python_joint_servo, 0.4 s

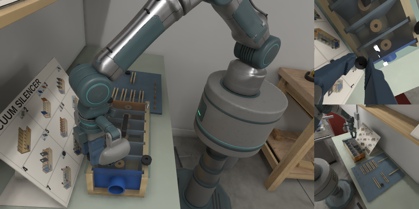R joints -43 53 79 0 48 -7, 510 449 126, 0 -1 -100, -77 64 0, 29. Torso joints 320. Base. Camera 354 820 621, 2 -81 -58, -98 -12 14
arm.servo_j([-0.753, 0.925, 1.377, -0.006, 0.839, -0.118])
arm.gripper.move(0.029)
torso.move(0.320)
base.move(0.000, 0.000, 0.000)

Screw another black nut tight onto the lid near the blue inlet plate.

arm.servo_j([-0.744, 0.945, 1.331, -0.005, 0.861, 0.829])
arm.gripper.move(0.020)
